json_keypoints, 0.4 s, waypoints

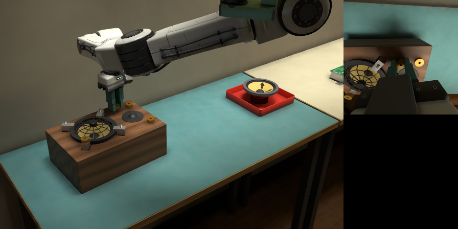R 863 -166 946, 0 0 -100, -41 -91 0, 23. Base. Camera 329 967 1650, 25 -82 -51, -96 -29 0
{"arm": {"points": [862.6, -165.4, 1065.6, 871.7, -146.1, 945.5, 854.0, -185.3, 945.6]}, "base": [0.0, 0.0, 0.000]}

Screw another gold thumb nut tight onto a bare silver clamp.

{"arm": {"points": [865.3, -160.1, 1093.7, 861.1, -144.3, 973.7, 870.3, -176.1, 973.7]}}
